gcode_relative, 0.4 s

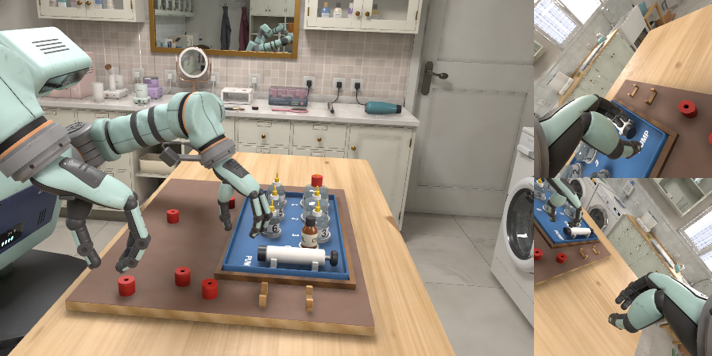R 524 -332 187, 0 0 -100, 97 25 0, 17, tips 12 25 104, 18 54 105, 3 54 105. L 598 -47 99, 0 -2 -100, -98 22 0, 35, tips 13 -16 104, 18 -63 106, 4 -63 106. Base. Camera 751 -708 425, -16 93 -33, 98 18 4

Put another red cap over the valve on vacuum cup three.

T2 G91 G1 X-22.8 Y-75.5 Z-26.3 A0.9 B0.1 C-3.1 S34.9
